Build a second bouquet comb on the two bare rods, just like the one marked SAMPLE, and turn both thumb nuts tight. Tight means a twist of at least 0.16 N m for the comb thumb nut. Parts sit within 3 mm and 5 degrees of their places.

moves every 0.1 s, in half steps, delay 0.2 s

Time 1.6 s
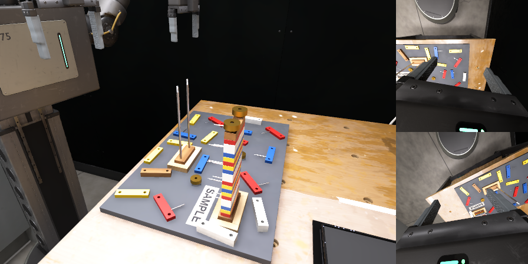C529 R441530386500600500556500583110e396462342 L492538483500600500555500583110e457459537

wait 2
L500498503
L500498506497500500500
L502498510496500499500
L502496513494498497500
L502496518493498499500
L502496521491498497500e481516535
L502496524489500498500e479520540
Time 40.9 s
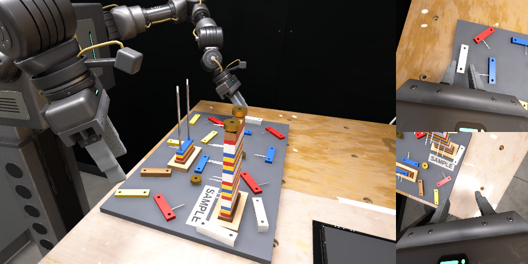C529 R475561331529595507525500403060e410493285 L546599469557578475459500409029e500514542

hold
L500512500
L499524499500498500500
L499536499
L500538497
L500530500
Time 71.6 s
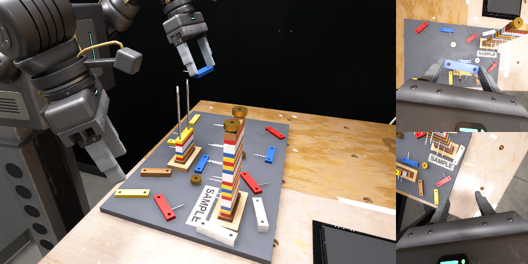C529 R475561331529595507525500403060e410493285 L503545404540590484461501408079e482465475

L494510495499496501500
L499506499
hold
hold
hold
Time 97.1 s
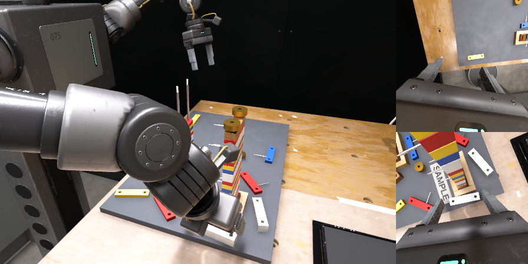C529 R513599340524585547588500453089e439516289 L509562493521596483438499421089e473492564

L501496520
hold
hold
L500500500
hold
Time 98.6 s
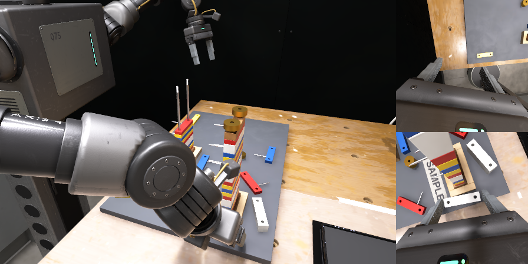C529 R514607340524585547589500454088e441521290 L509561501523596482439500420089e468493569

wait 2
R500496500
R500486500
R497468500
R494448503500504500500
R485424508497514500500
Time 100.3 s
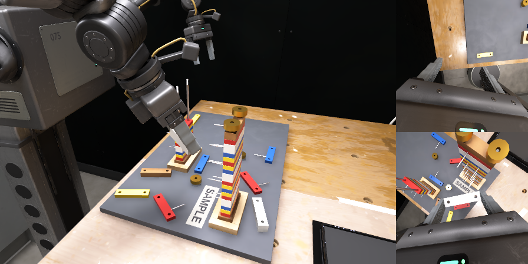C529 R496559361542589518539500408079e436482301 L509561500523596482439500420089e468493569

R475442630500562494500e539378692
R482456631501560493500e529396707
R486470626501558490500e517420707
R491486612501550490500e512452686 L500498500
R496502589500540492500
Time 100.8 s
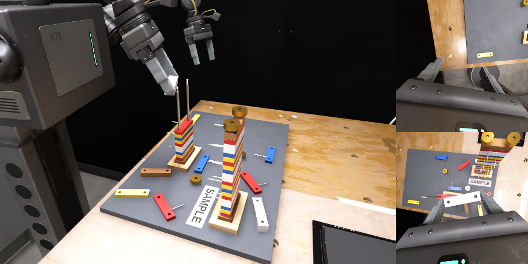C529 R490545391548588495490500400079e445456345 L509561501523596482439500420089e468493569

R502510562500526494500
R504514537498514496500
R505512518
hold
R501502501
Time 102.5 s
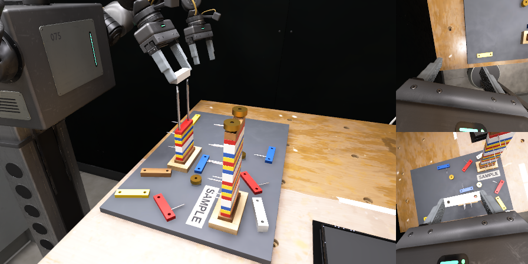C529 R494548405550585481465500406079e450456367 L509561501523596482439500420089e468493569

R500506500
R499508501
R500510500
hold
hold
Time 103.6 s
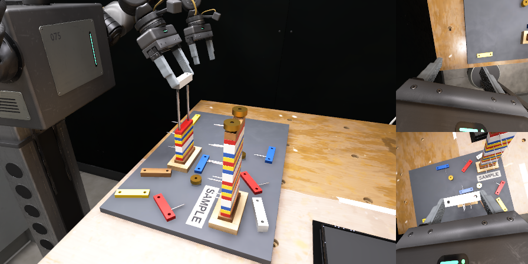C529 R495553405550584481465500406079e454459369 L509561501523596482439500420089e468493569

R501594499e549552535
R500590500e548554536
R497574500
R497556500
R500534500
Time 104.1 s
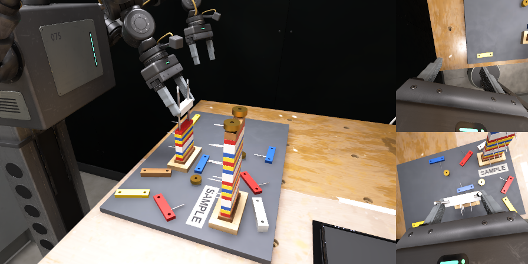C529 R495572404550585481465500406079e465471376 L509561501523596482439500420089e468493569

R500518500
hold
hold
hold
R500500500
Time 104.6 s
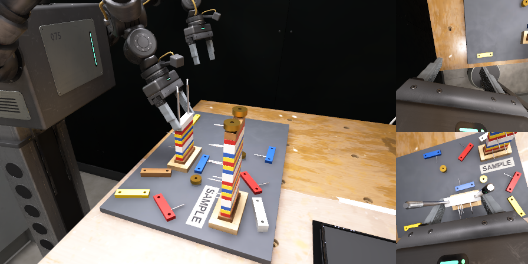C529 R495578404550585481465500406079e468474378 L509561501523596482439500420089e468493569

hold
R500500500500500500514
R500500500500500500510
hold
hold
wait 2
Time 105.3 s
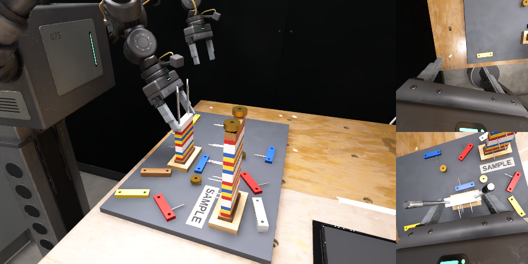C529 R495578405550585481465500406089e468475378 L509561501523596482439500420089e468493569

R494496500
R485492505
R469484512
R453472522500502500500
R462448535
R495418550
R540400551500500497500e450448495
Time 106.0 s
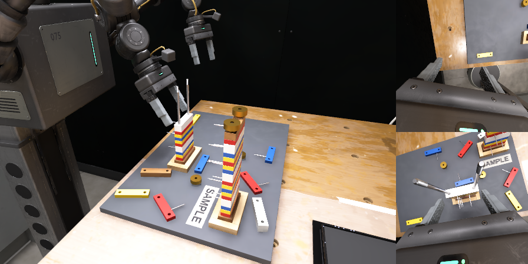C529 R488571410550585481464500407089e463469383 L509561501523596482439500420089e468493569

R578400540498496496500e463460482
R607422517500492494500e488484472
R629452494500488494500e516508463
R636492477500488494500
R635532467498492496500
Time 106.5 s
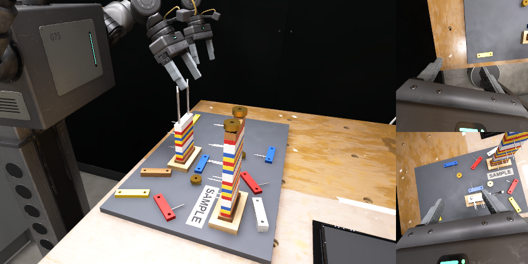C529 R506553416553583482468500405089e457462378 L509561501524595482439500420089e468493569

R625562466
R616584472500502500500
R607598479501506501500
R599608488501510501500e566614515
R590614494501510501500e567634513
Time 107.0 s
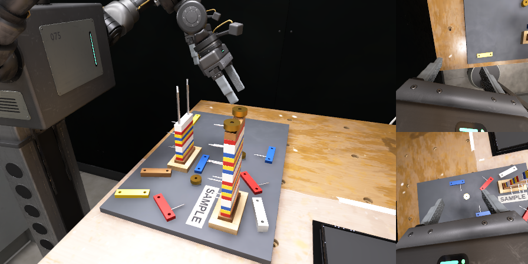C529 R535567409553583483470500405089e471479375 L509561501523596482439500420089e468493569

R584618501503510503500e561648516
R571612503503510503500e545632525
R557600506501508501500e529618530
R537574507e518586530
R523554508500502500500e509564519
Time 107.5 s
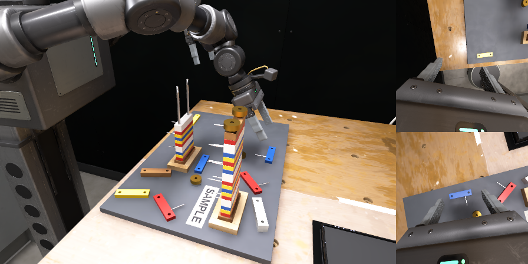C529 R554592408549585480462500408089e483509380 L510561501523596482439500420089e468493569

R512530505
hold
R500504500
hold
hold
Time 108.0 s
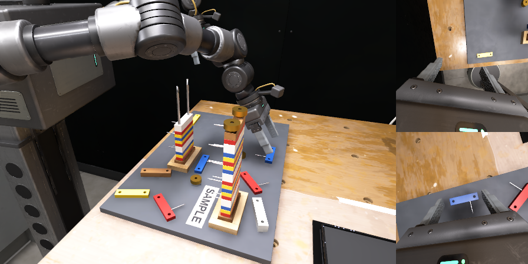C529 R557599409549585480461500408089e484517383 L509561501523596482439500420089e468493569

R500512500
R501524499500498500500
R501536499500496500500e505534491
R503538497e504534490
R500532497e504530496
R500518497500498500479
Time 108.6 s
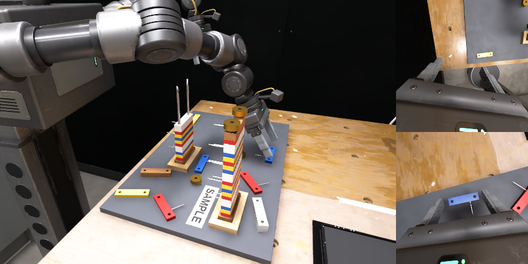C529 R557604409549585480462500407089e485522382 L509561501523596482439500420089e468493569

hold
R500502500
hold
R500500500
R500492500
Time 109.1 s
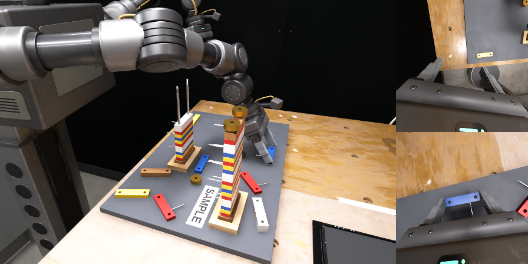C529 R557607409549585481463500407079e485524382 L509561501523596482439500420089e468493569

R497480500
R492460500
R480442501
R456424500501496501500
R433414498502494504500
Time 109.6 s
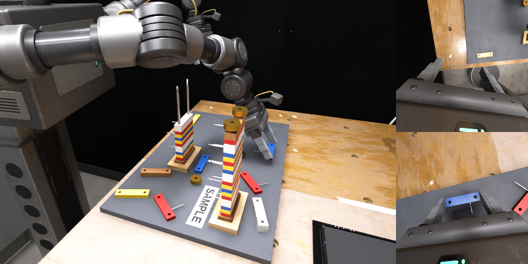C529 R556601409549585481464500407079e485519380 L509561501523596482439500420089e468493569

R415402497502492507500e480398448
R406396495502492507500e467378462
R402388491500494506500e451360471
R401390489500496506500e441364475
R400388487e429364483
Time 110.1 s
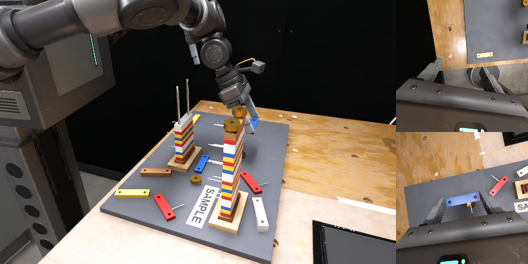C529 R537578409548586485469501405079e479495369 L509561501523596482439500421089e468493569

R400392487e424376484
R395396487500504500500e416386487
R389404490499504499500e411394493
R388420494497506497500e412408500
R391438497497506497500e424428506
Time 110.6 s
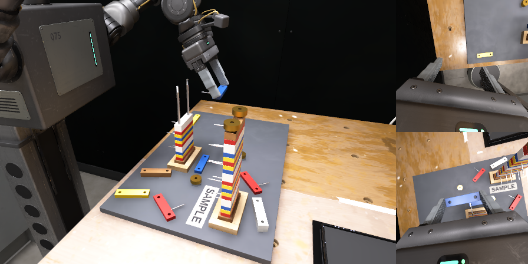C529 R511551406548586485469501405079e461466365 L509561501523596482439500420089e468493569

R402466502497506497500e445452509
R421488503499504499500e462468514
R446506505e482484516
R469510504500502500500e493494513
R486508503e500502508
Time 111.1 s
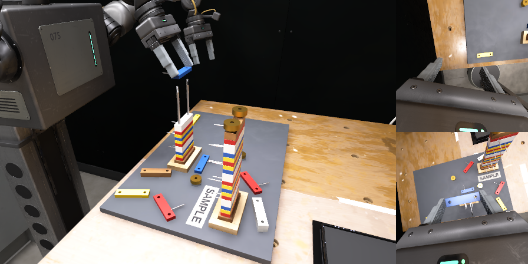C529 R492545406550585482466500406079e448454368 L509561501523596482439500420089e468493569

Re500502506
R497502500
hold
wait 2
R504502498
R510502495
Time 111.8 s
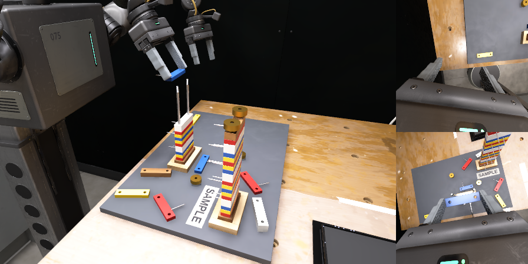C529 R490546407550585482465500406079e448454369 L509561501523596482439500420089e468493569

R514504491
R515506490
R515508490
R514506491
R510506495
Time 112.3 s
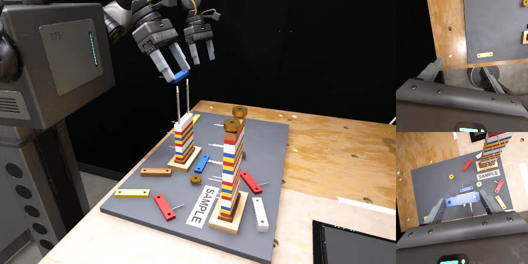C529 R493547405550585482465500406079e450456367 L509561501523596482439500420089e468493569

R506506497
R501506499
R500506500
R500508500
R500510500
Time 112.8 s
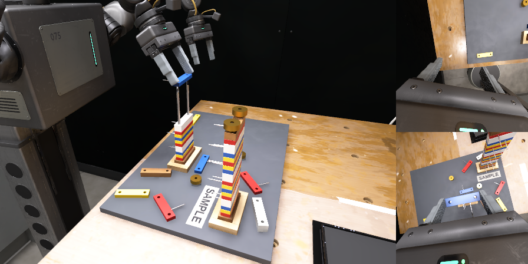C529 R495549404550585482465500406079e452457367 L509561501523596482439500420089e468493569

hold
hold
hold
R499526499
R499554499
R500588500
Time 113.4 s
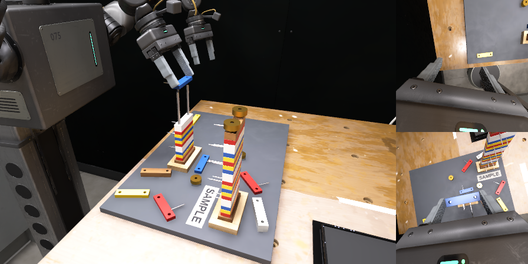C529 R495550404550585482465500406079e453458367 L509561501523596482439500420089e468493569

R501598501e554554539
R500592500e548554536
R499570499
R497542500
R499520499
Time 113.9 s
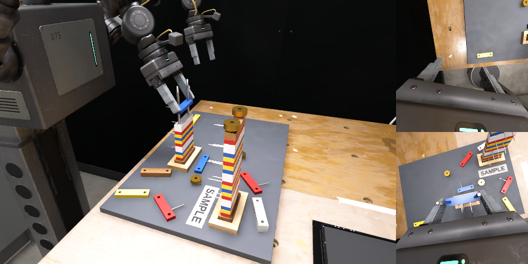C529 R495570404550585481465500406079e464470375 L509561501523596482439500420089e468493569

hold
hold
hold
R500498500500500500514
R500500500500500500510
hold
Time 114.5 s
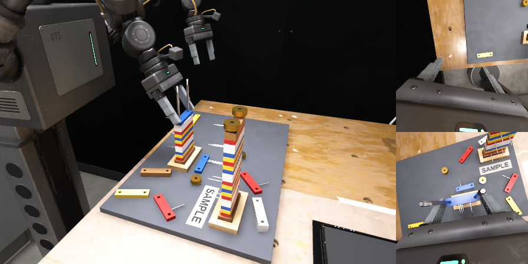C529 R495574404550585482465500406079e466472376 L509561501523596482439500420089e468493569

hold
R499498501
R492496503
R480490506
R458480510500504500500
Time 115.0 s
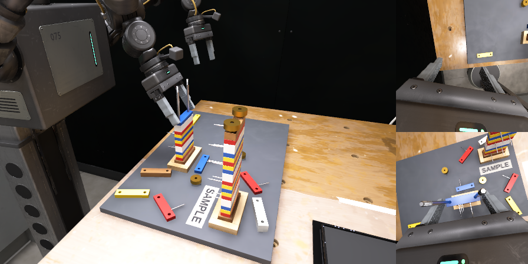C529 R495574405550585482465500406089e466472376 L509561501523596482439500420089e468493569

R441472508500512500500
R431470480499534499500
R430476443497558497500e459462530
R433500408497574497500e475480521
R437528392497580497500e505508513
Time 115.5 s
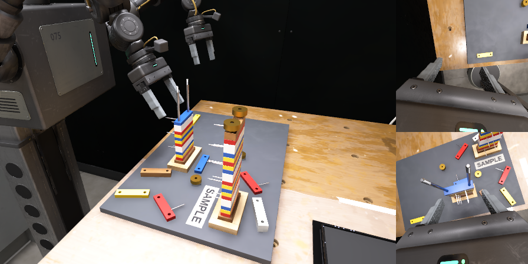C529 R483569404548584475453500412089e459464382 L509561501523596482439500420089e468493569

R441558390494584497500e537540510
R447578396493584499500e557568509
R454594405491582497500
R462598418491576497500
R474592434490564499500
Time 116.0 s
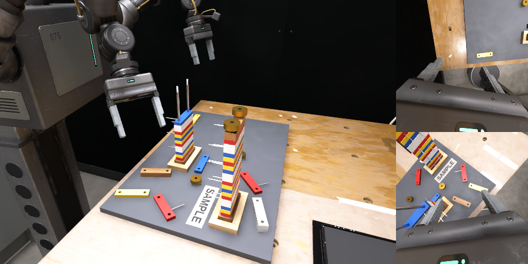C529 R468581378521581446406500465089e466474384 L509561501523596482439500420089e468493569

R484578452492548500500
R493556469494530500500
R498536485497516500500
R501518496
hold
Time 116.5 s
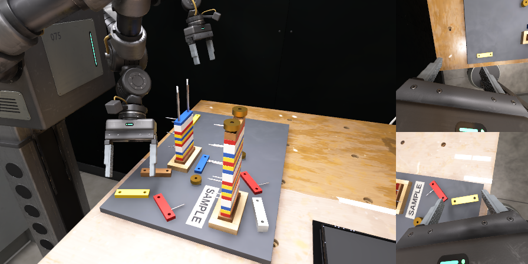C529 R465597367500578437400500500089e478492381 L509561500523596482439500420089e468493569

R500500500
hold
hold
R497512500
R497522500
R496536502
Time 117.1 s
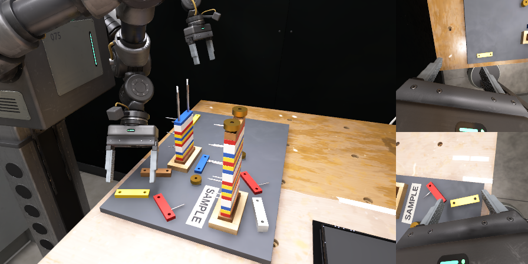C529 R465599367499578437400500501089e478493381 L509561501523596482439500420089e468493569

R497538500
R497532500
R499518499501500499479
hold
R500502500
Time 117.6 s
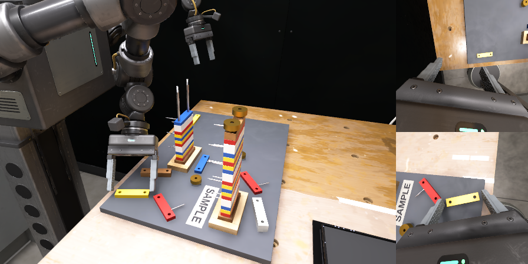C529 R464606367499578437400499501089e481501382 L509561501523596482439500420089e468493569

Re497496506
R500500500
R500492500
R500480500
R503460503499498499500
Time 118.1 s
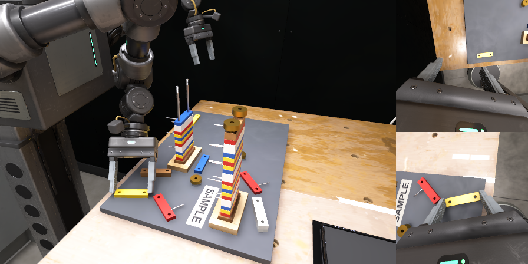C529 R464607367499578438400500501079e480500383 L509561501523596482439500420089e468493569

R507444507499494501500
R519422521499484501500
R528408537500472500500
R536398558501456499500
R538394571503444500500e426396532
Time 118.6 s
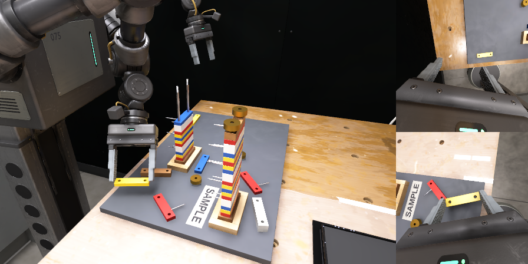C529 R467594370503578438400500494079e474486383 L509561501523596482439500420089e468493569

R537394584501432501500e419396528
R533398588503424503500e418406514
R534404589501418501500e423420497
R536408585503420500500e431430477
R541412576500424497500
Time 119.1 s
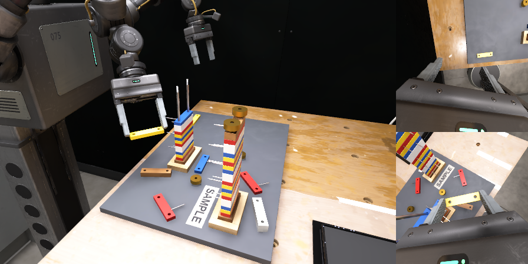C529 R475570388533579449416499446079e456463388 L509561501523596482439500420089e468493569

R545416569500430497500
R546428554498444496500
R544442538498460496500
R533462520500476497500
R523476510
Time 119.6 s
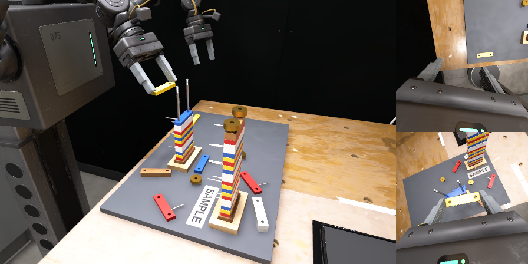C529 R485550404556578474457500410079e447453378 L509561501523596482439500420089e468493569

R511490502500496500500
hold
hold
R500500500
hold
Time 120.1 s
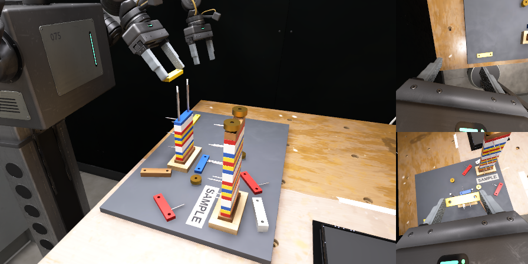C529 R489546406559578478465500406079e446453375 L509561501523596482439500420089e468493569

hold
R506500497
R511502497
R517504494e501500499
R520506494e496498502
R520506494e493496504
R518506495e496498504
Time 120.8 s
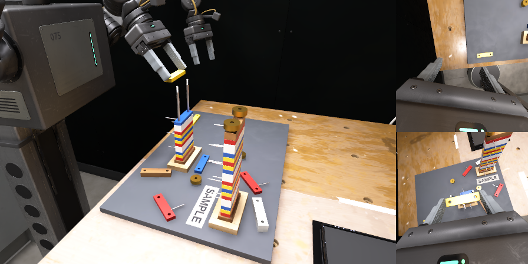C529 R491547405558578478465500406079e447453375 L509561501523596482439500420089e468493569

R513504495
R508504497
R504506498
R501506499
R499508499
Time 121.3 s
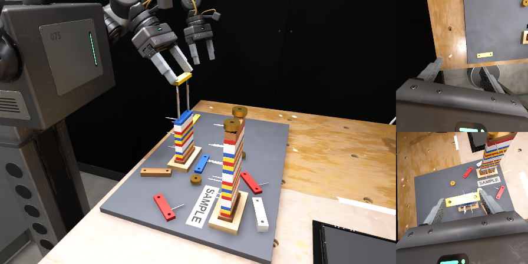C529 R495548405559578478465500406079e447453375 L509561501523596482439500420089e468493569

R499510499
hold
R500504500
hold
hold
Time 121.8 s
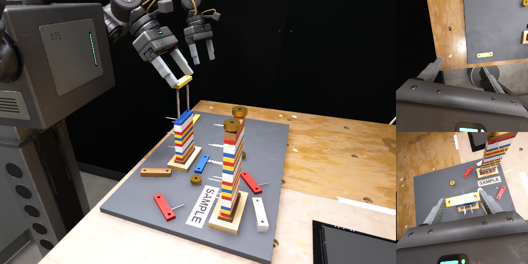C529 R495550404559578478465500406079e448454376 L509561501523596482439500420089e468493569

R499522499
R500548500
R500578500
R501590501
R500582500e544550544
